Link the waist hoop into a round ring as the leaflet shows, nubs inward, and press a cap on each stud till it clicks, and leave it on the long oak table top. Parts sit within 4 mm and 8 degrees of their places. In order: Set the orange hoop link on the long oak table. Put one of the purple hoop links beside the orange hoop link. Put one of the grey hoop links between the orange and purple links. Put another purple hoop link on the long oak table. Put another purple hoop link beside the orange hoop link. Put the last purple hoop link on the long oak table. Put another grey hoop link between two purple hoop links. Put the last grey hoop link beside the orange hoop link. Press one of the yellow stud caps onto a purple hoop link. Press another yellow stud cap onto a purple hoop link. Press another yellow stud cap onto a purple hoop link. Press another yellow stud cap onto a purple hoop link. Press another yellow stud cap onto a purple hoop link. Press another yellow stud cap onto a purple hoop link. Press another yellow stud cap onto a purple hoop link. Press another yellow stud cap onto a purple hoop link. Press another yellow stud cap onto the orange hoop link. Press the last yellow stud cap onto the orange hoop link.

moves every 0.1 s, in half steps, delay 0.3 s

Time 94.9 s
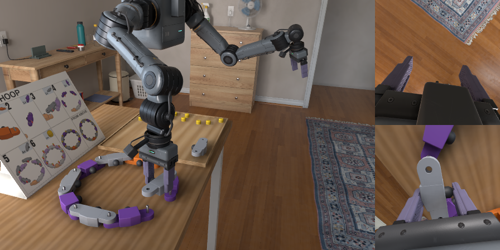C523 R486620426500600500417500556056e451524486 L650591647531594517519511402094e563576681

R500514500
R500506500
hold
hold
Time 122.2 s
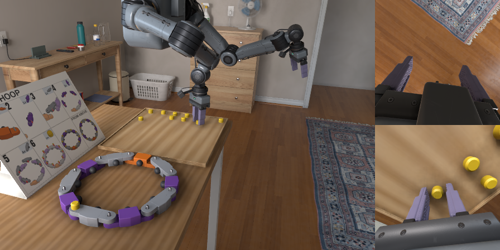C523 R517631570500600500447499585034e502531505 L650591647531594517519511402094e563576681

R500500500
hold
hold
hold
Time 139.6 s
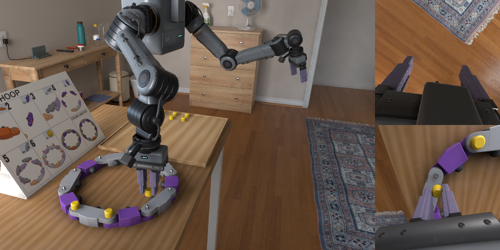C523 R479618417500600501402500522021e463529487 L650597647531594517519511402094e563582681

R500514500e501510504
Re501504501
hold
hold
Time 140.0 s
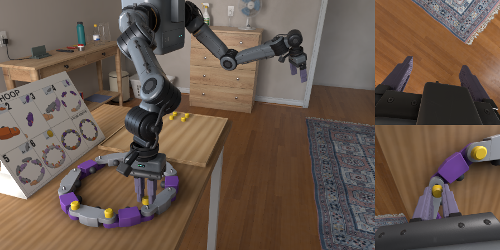C523 R479621415500600501403500523021e465532487 L650597647531594517519511402094e563582681

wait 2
R501502501
hold
R501506501
R500510500
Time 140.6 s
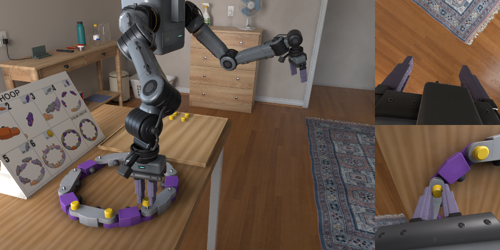C523 R479622415500600501403500522021e465532488 L650597647531594517519511402094e563582680

R500510500
R500510500
R500512500
R500512500
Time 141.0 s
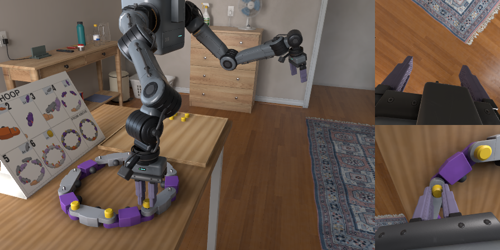C523 R479623415500600501403500522021e466533488 L650597647531594517519511402094e563582680

R500512500
hold
R500500503
hold
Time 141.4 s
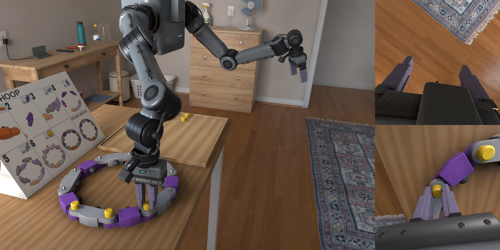C523 R479625415500600501403500523021e467535488 L650597647531594517519511402094e563582681

hold
R499500499
hold
hold
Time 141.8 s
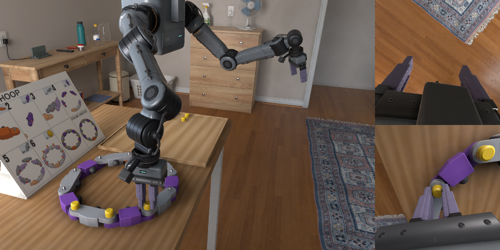C523 R480625415500600500403500522021e466535488 L650597647531594517519511402094e563582681

hold
R497500500500500500513
hold
hold
R499500501
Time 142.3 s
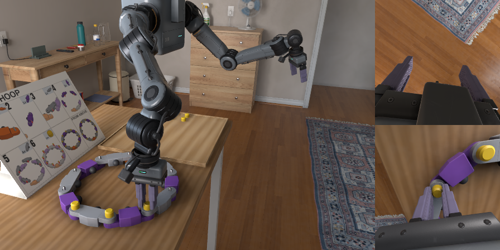C523 R479625415500600501403500522021e466535488 L650597647531594517519511402094e563582681

hold
hold
hold
hold
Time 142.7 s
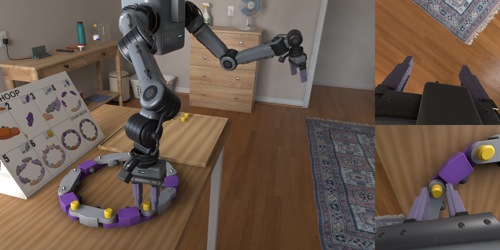C523 R479625415500600500403500522034e466535488 L650597647531594517519511402094e563582681

R500496500 L500496500
R500488500e496484499 L500488500e500488500
R500476500e496472499 L500476500e500474500
R503464500e499464499 L500464500e500464500
R501454499e499458499 L500454500e503460500
R500454500e497458500 L500454500e503460500
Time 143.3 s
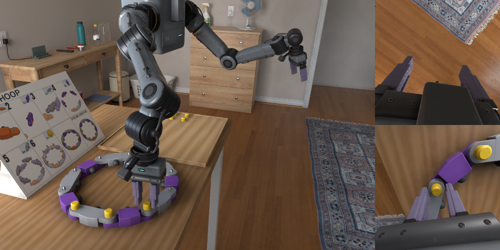C523 R479623415500600500403500522034e465533488 L650595647531594517518511402094e563581681

R500460500e497462500 L500460500e501460499
R500462500e500464500 L500462500e500462500
R500464500e500464500 L500464500e499464499
R500464500e497464500 L500464500e499462499
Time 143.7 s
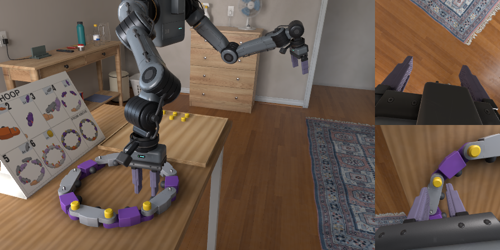C523 R479612415500600500403500522034e465522487 L650584647531594517519511402094e563571681

R500462500e497462500 L500462500e500460500
R500462500e500464500 L500462500e500460500
R500462500e500464500 L500464500e500462500
R500462500e499464499 L500464500e500462500
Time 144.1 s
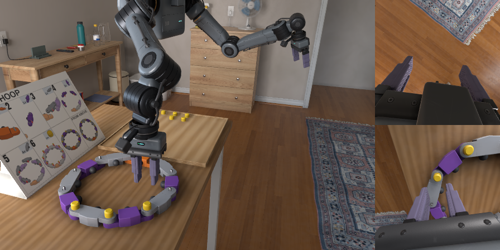C523 R479604415500600500403500522034e465513487 L650576647531594517518511402094e563562680

R500464500e497464500 L500464500e500464500
R500466500e500466500 L500466500e499464499
R500464500e500464500 L500464500e499462499
R500464500e500464500 L500462500e500462500
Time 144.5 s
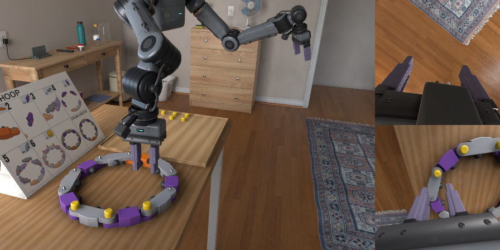C523 R479597415500600500403500522034e465507487 L650569647531594517518511402094e563556681

R500466500e500466500 L500466500e499464501
R500476500e501472501 L500476500e494466500
R500488500e501484501 L500488500e494480500
Re501496501
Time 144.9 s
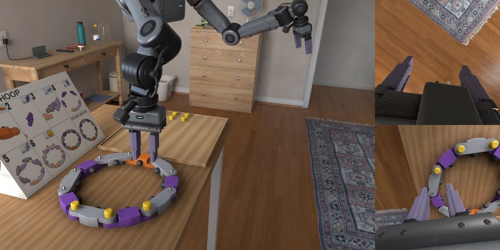C523 R479589415500600500403500522034e465499487 L650561647531594517519511402094e563548680

hold
L500498500
hold
hold
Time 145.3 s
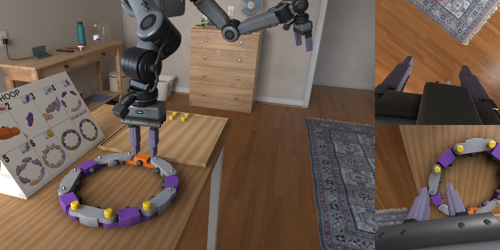C523 R479586415500600501403500522034e465495488 L650558647531594517519511402094e562543680

R500504517
R505510541
R508512566
R513514585e392484499
R514516600
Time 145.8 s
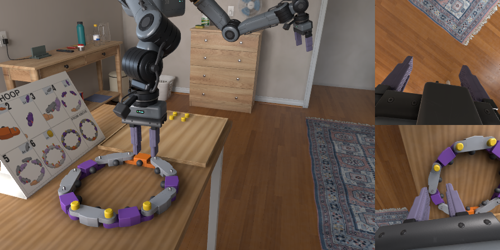C523 R479588419500600500403500523034e458491486 L650558647531594517518511402094e562543680

R516520613
R518524623
R518526626
R518524626
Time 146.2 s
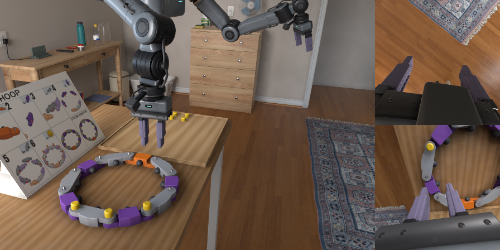C523 R482591437500600500403500523034e440489487 L650558647531594517518511402094e562543680

R518524626
R519526624
R518526626
R516524624
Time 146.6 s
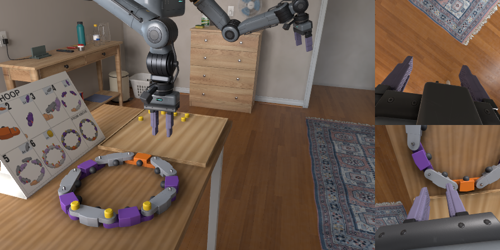C523 R486596465500600500403500523034e428489489 L650558647531594517519511402094e563543680

R516524624
R518524623e542512491
R518524623e555512489
R519522621e569520492
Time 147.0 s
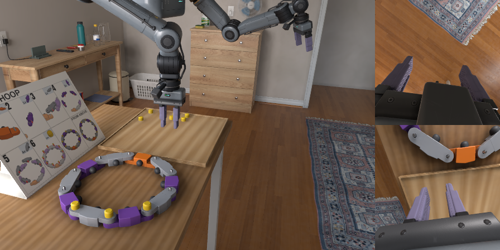C523 R491602496500600500403500523034e430491489 L650558647531594517519511402094e563543680

R516524624500500500500e583528494
R518524623
R518524623
R516524621
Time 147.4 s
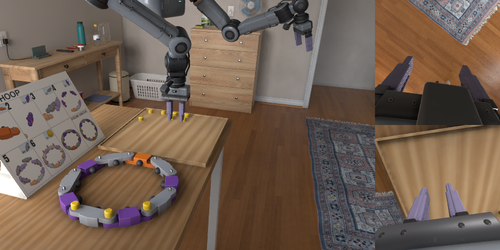C523 R494607520500600500403500523034e441494487 L650558647531594517519511402094e563543680

R516522621e619554535
R518520623e625556549
R518518623e623560566
R516514619e610558576
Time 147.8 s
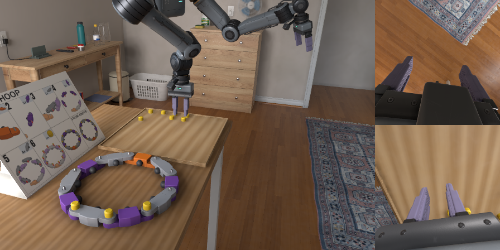C523 R498613550500600500403500523034e471507491 L650558647531594517519511402094e563543680

R514506609e600546580
R513508590e585530576
R511516569e559526566
R506522548e535524548
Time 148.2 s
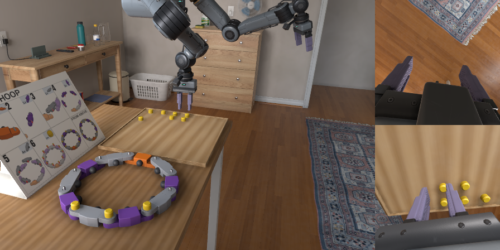C523 R502616576500600500403500522034e496519507 L650558647531594517519511402094e563543680

R503518531
R503510517
R502504507
hold
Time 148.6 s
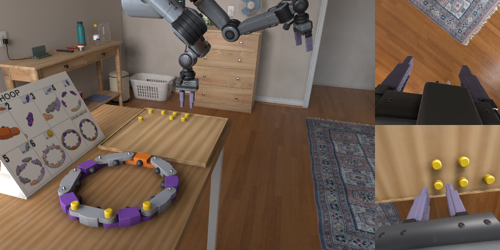C523 R504620588500600500403500523034e505524519 L650558647531594517519511402094e563543680

R499500499
hold
hold
R500516500
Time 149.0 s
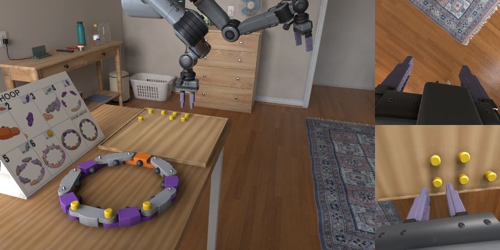C523 R504620589500600500403500523034e506525520 L650558647531594517519511402094e563543680

R500532500
R499538499
R500538497
R501532499
